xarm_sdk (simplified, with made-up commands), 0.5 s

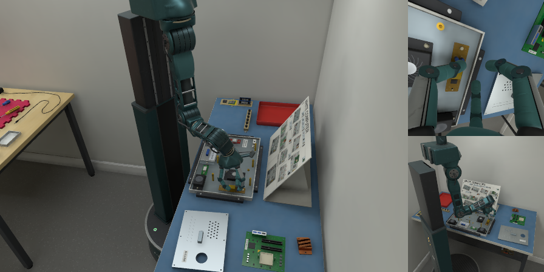R 411 -61 65, 36 -15 -92, 30 -91 27, 38, tips 0 -28 153, 24 14 152, -24 14 152. Base. Camera 988 -775 1043, -57 55 -62, 72 69 -5
arm.set_servo_cartesian([411.3, -60.8, 65.3, 163.7, -16.3, 22.9])
arm.set_gripper_position(220)
arm.move_thumb(0.0, -27.6, 152.6)
arm.move_index(23.7, 13.7, 152.4)
arm.move_middle(-23.7, 13.7, 152.3)
base.move(0.0, 0.0, 0.0)

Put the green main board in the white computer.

arm.set_servo_cartesian([443.4, -78.9, 65.0, 144.4, -4.3, 63.6])
arm.set_gripper_position(219)
arm.move_thumb(0.0, -27.9, 152.1)
arm.move_index(23.5, 13.8, 152.5)
arm.move_middle(-24.1, 13.3, 152.3)
